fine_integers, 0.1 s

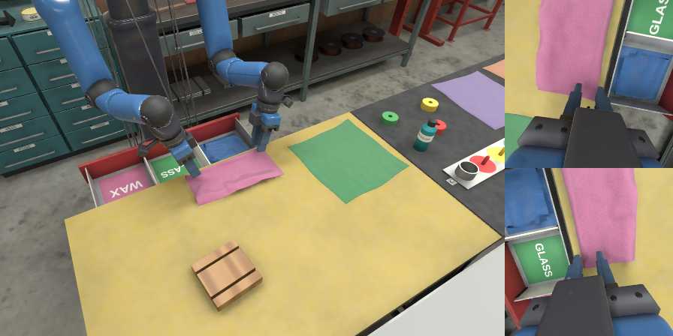R 487 -28 861, 8 25 -96, 100 -1 8, 28. L 484 190 860, 8 -26 -96, -100 -2 -8, 28. Base. Camera 1144 -189 1564, -60 33 -73, 47 88 0
48689,-2827,86120,-21165,-21219,-3649,2843,48406,18989,85984,21232,-21109,3616,2809,0,0,0

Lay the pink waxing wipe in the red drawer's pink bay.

49011,-2836,88882,-22804,-19980,-4353,4843,49446,20629,88743,21383,-21449,4459,3809,-7,-1,0
